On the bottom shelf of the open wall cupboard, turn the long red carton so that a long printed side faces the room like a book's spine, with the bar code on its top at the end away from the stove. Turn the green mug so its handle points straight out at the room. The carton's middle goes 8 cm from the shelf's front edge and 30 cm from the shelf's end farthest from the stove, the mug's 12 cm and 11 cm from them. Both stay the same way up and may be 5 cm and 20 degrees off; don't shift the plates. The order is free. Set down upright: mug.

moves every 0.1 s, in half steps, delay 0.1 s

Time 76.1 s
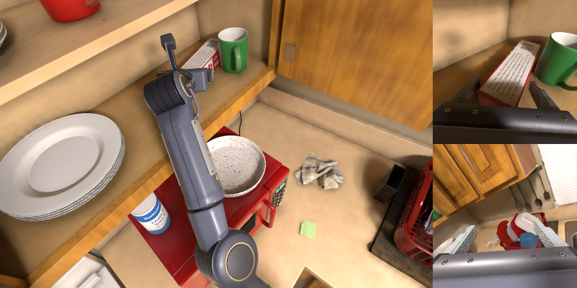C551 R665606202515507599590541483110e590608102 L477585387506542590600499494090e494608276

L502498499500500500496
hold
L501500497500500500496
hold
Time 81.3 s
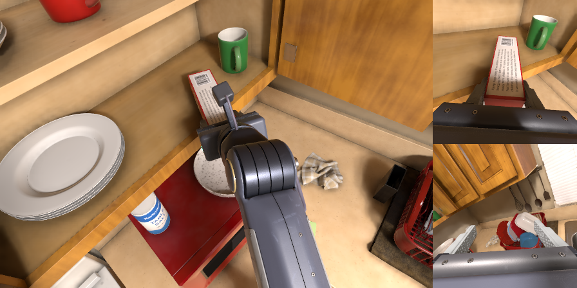C551 R665606201515507599590541483110e590608102 L495583338476545586596498528059e522583215

hold
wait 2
L500498500500500500523
hold
hold
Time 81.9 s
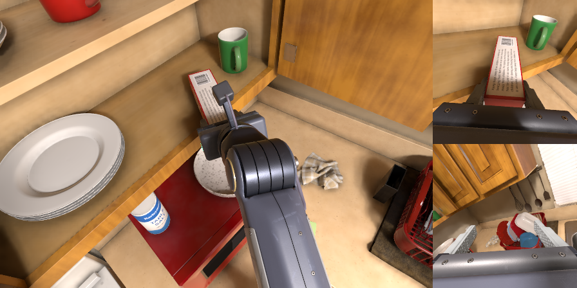C551 R665606201515507599590541483110e590608102 L495583338476545586596498528059e522583216

hold
hold
hold
L487502490498496501500
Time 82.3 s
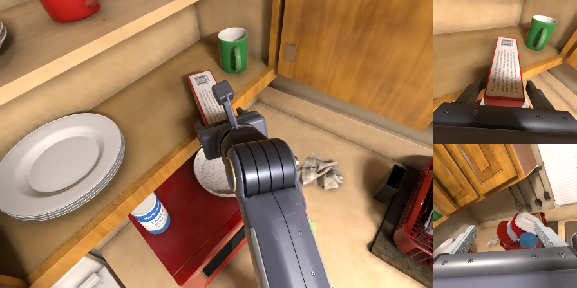C551 R665606201515507599590541483110e590608102 L495583338476545586596498528082e522583216

L467504475491490499500e486504493
L454506463484486498500e472506497
L443506459481482497500e471506504
L443506468480480493496e476502519
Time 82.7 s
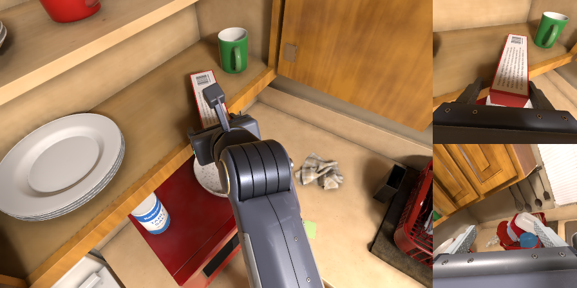C551 R665606201515507599590541483110e590608102 L489584334471550582594499534082e519584215

L448504479476478489500e477500543
L450504489478476490500e484498555
L446504497486474493500e495498550
L439502504492472497500e501496549
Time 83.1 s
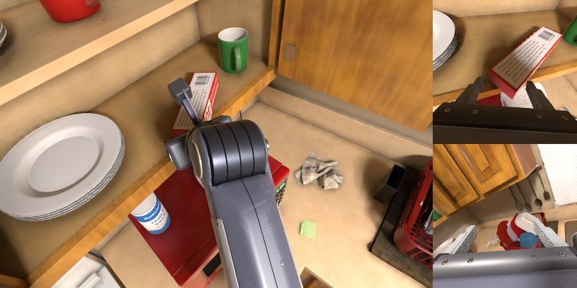C551 R665606201515507599590541483110e590608102 L478585329463564568588500548081e514584222

L436500514497470499496
L436500523500470500500
L440498528500472500496
L456498523500478500500
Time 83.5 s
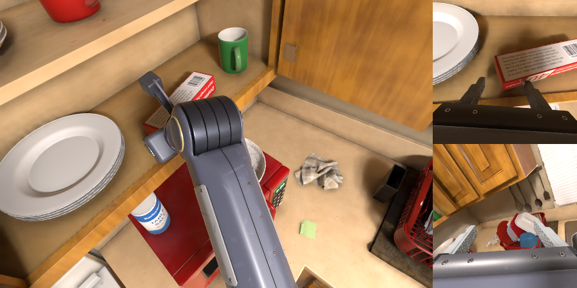C551 R665606201515507599590541483110e590608102 L465585331451567556576500565074e514584233

L479500513501490502496
L496498502501498502500
L501498497500500500496
hold
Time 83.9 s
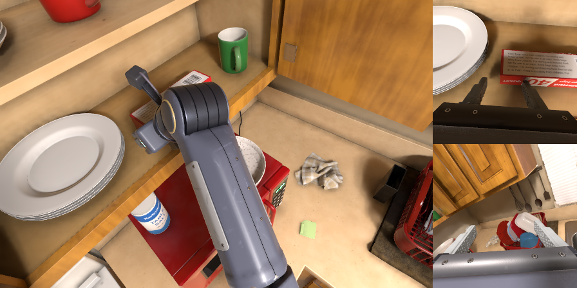C551 R665606202515507599590541483110e590608102 L458585334446567551569500572066e514584241

L501500502500500500496
hold
L502500499501500502496
hold
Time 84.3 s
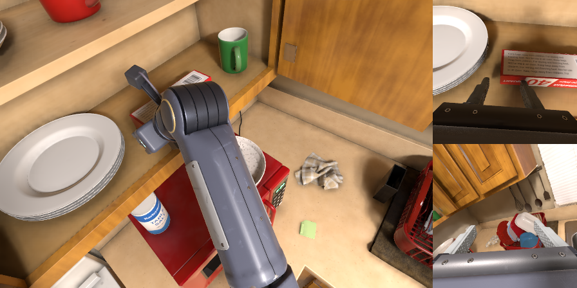C551 R665606201515507599590541483110e590608102 L458585335446567551569500572058e514585241

L510496504503504501505
L530490515508510508500
L550488526514516513500
L566486533518522516500
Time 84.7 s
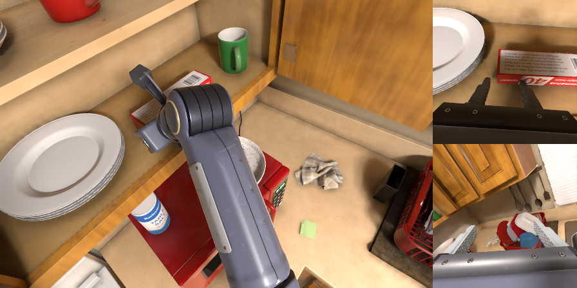C551 R665606202515507599590541483110e590608102 L461584336446564554571500570054e514584239

L570484536520524516497
L570484537520524516496
L570484542522526515500
L568484547523526514500
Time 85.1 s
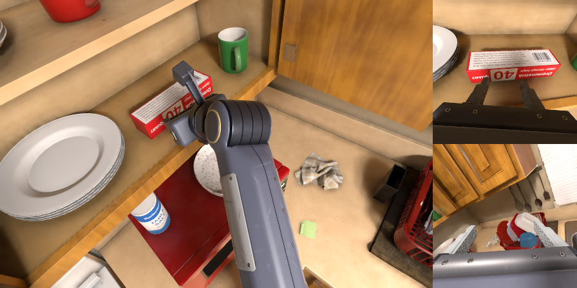C551 R665606201515507599590541483110e590608102 L475581343450549571582500558059e514584231

L563482551523526514496
L563484556524526511496
L563484560524526511500
L562484563525524509496
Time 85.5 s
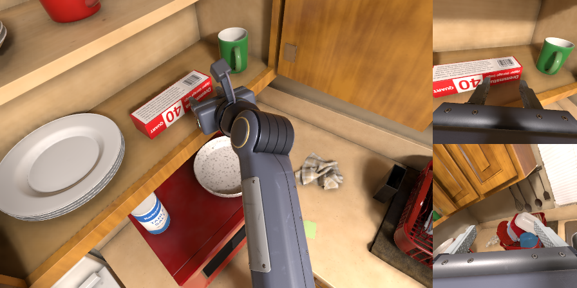C551 R665606201515507599590541483110e590608102 L489578354461531587591500541053e513584229

L561482561525524509496
L561484561525526509496
L557484558525524507500
L550486551521520504496
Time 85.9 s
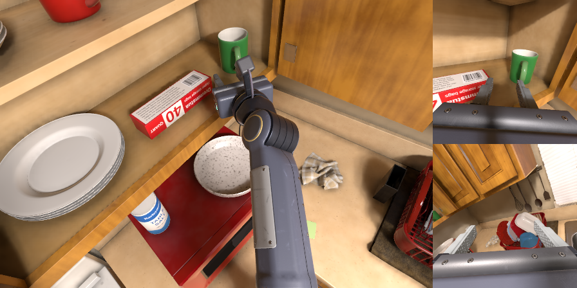C551 R665606201515507599590541483110e590608102 L502574367476512596597500524043e513584234

L537488536516516502496
L520494517
L505498502503502501496
hold
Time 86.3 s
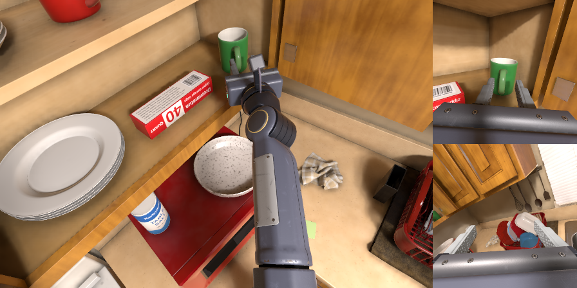C551 R665606202515507599590541483110e590608102 L511572375487500599599500513039e513585240

L499498498
L500498500500500500496
hold
L499500498
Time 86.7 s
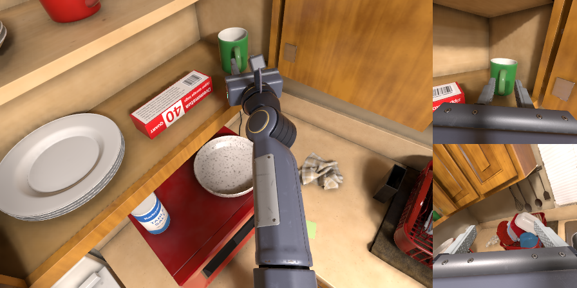C551 R665606201515507599590541483110e590608102 L511572375487500599599500513036e513585240

hold
hold
L500498500502500499496
hold
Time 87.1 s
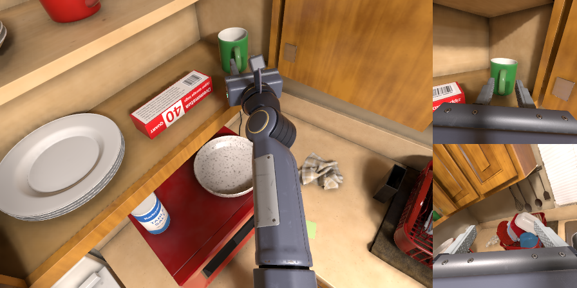C551 R665606201515507599590541483110e590608102 L511572375487500599599500513039e513585240

L500500500500500500500
hold
hold
L497502514500502500500
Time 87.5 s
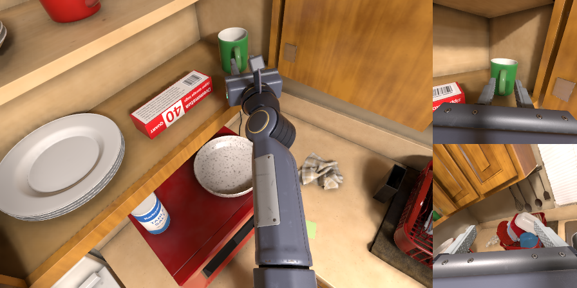C551 R665606202515507599590541483110e590608102 L510572375487500599599500513035e513585240

L494504531500504500500
L492504543
L494502542500502500489
L494500531500500500500
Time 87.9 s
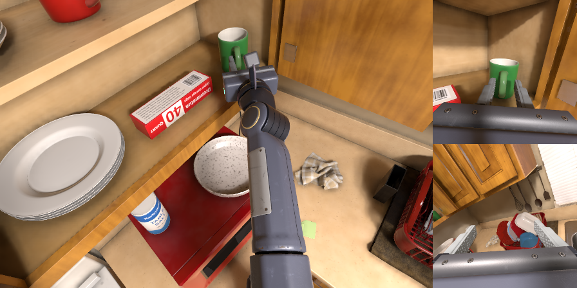C551 R665606201515507599590541483110e590608102 L509573381489500599599500511035e513586245

L492498517
L494496507
hold
hold
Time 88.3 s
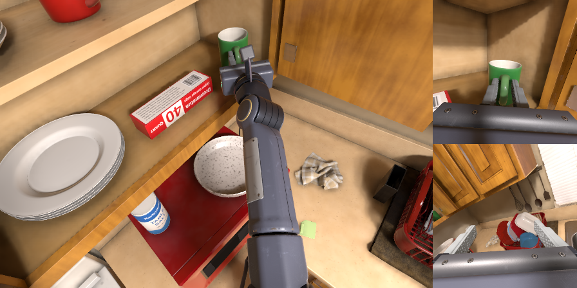C551 R665606202515507599590541483110e590608102 L508573386489500599599500511024e513587250

L499500498500500500476
hold
hold
hold
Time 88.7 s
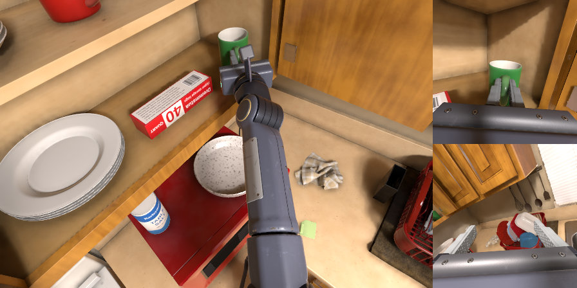C551 R665606202515507599590541483110e590608102 L508573386489500599599500511014e513587250

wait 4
L499500498
hold
hold
L496502500498490501500
L490500502498478501500
L487498505500468500500
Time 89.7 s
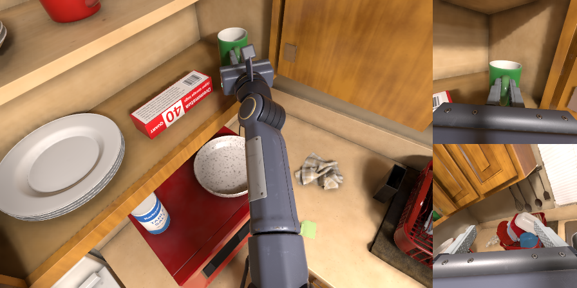C551 R665606201515507599590541483110e590608102 L508573386485500599599500515014e513587251

L485496506500466500500
L485496506500466500500
L486496504502466499500e506514541
L488496503502466499500e508518544
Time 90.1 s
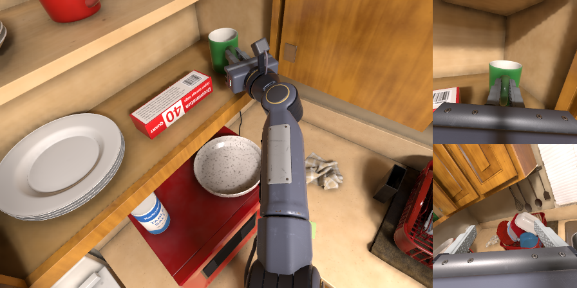C551 R665606202515507599590541483110e590608102 L505573387461500592592501539014e515588257

L487496501503468501500
L490496502503468501500
L489496500500466500500
L489498500500468500500
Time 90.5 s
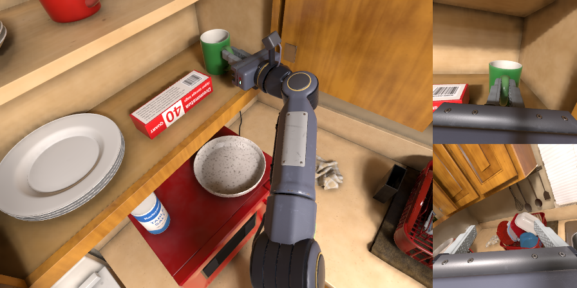C551 R665606202515507599590541483110e590608102 L502573388439500579579500561014e518592267

L489502500503468501500
L493504499503478501500
hold
hold
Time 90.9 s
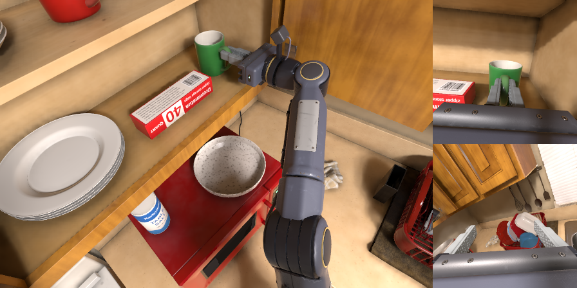C551 R665606202515507599590541483110e590608102 L501573389425499566566500575014e524598278

L497502497497500499526
hold
hold
L499502498
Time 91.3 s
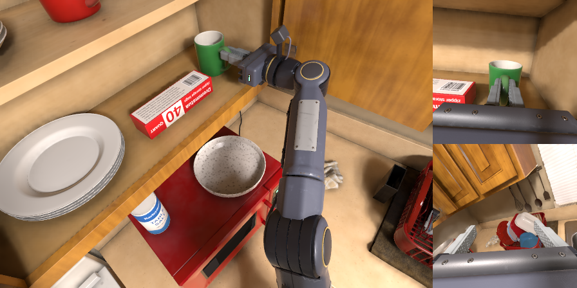C551 R665606202515507599590541483110e590608102 L500573388425499566566500575014e524598278

hold
hold
hold
L511492485
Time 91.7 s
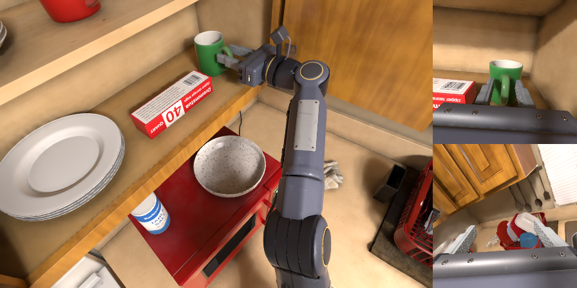C551 R665606202515507599590541483110e590608102 L500573388425500566566500575040e524598278

L525482467
L537480449
L544486440499502498500
L548492429496506495500
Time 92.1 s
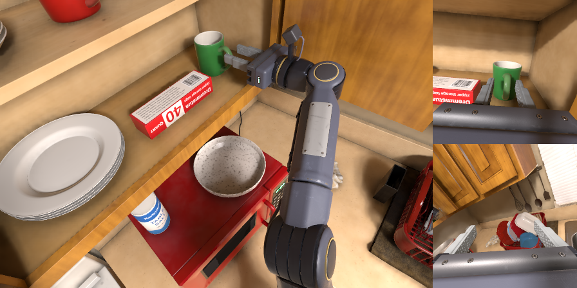C551 R665606202515507599590541483110e590608102 L506571381425500566566500575040e524595274

L551496420492510492500
L548498419492510491500
L543500427492510491500
L528500453492506492500
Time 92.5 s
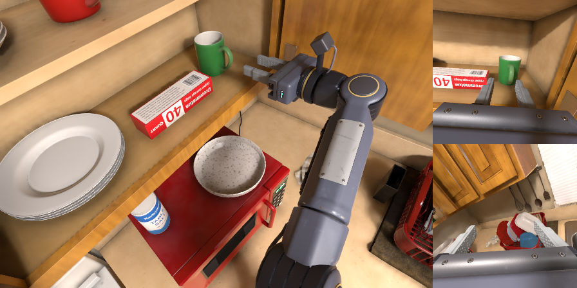C551 R665606201515507599590541483110e590608102 L516570365430507571571500570040e519589260

L511500480
L501500497
hold
hold
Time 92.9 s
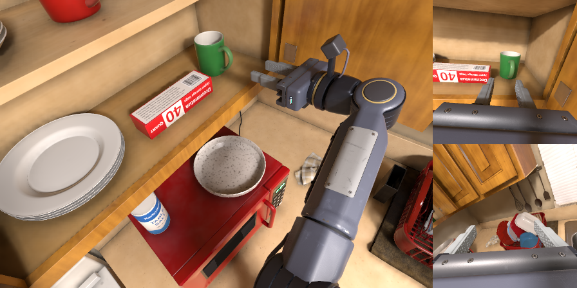C551 R665606202515507599590541483110e590608102 L519570361432511572573500569040e518588256

hold
hold
hold
hold
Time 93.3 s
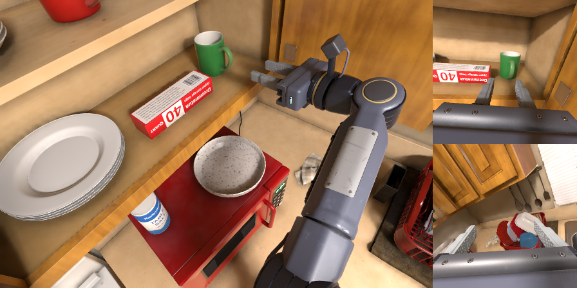C551 R665606202515507599590541483110e590608102 L519570361432511572573500569040e518588256

hold
hold
hold
hold
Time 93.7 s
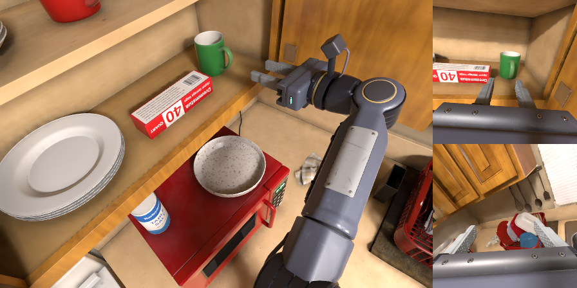C551 R665606202515507599590541483110e590608102 L519570361432511572573500569040e518588256

done
